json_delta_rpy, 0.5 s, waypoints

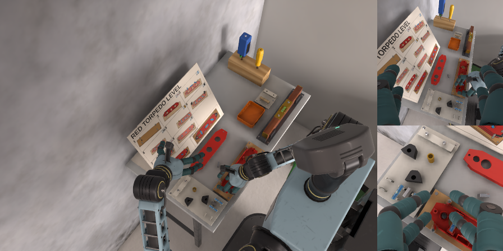R 324 -23 873, 43 26 -86, 52 -85 0, 27, tips 19 -22 131, 19 21 131, -19 22 131, -19 -21 131. L 435 83 1181, 17 -76 -63, -96 -28 9, 112, tips 19 66 131, 19 -66 131, -19 -66 131, -19 66 131. Base. Camera 114 412 2204, 31 -37 -88, -80 -60 -3

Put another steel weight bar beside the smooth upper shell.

{"right": {"position": {"x": -6.3, "y": 71.4, "z": 1.1}, "rotation": {"roll": 0.5, "pitch": 0.3, "yaw": 36.4}, "index": {"index_x": 0.0, "index_y": 0.1, "index_z": -0.1}, "middle": {"middle_x": 0.0, "middle_y": 0.1, "middle_z": -0.1}, "ring": {"ring_x": 0.0, "ring_y": -0.1, "ring_z": -0.1}}, "left": {"position": {"x": 0.2, "y": 0.0, "z": -0.1}}, "base": {"forward": -0.1, "left": 0.2, "turn_left": 0.0}}
